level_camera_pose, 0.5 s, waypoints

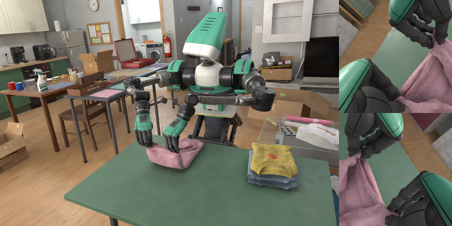R -132 498 977, 2 100 3, 4 3 -100, 1, tips 15 35 125, 20 52 126, 4 50 127, -12 46 122, -28 49 110. L -27 499 919, 2 100 3, 85 -4 53, 0, tips 13 -36 126, 17 -51 125, 3 -49 126, -13 -47 122, -28 -49 109. Base. Camera 628, -3 34 94, 100 9 0
R467624494502600503504503400001t500500500i500500500m500500500r500500500l500500500 L493625480502600503585496553000t500500500i500500500m500500500r500500500l500500500 B500500500

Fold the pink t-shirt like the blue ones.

R472619504500600497503497400000t503524491i500487495m500492496 L498619490499600498585502553000t504475491i502515494m501507496
